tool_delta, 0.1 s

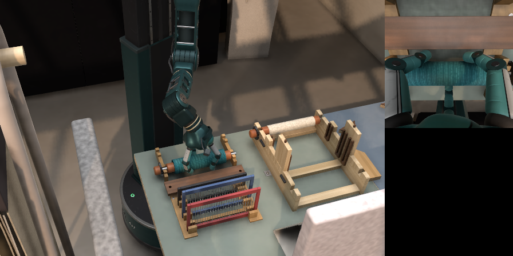R 44 1196 1059, 4 99 -14, -97 7 22, 72, tips 0 -45 153, 33 19 153, -42 24 153. Base. Camera 1238, 1 70 72, 100 -2 0

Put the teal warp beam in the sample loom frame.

R501500500500500500486t500513500i490494500m499501499 B500500500
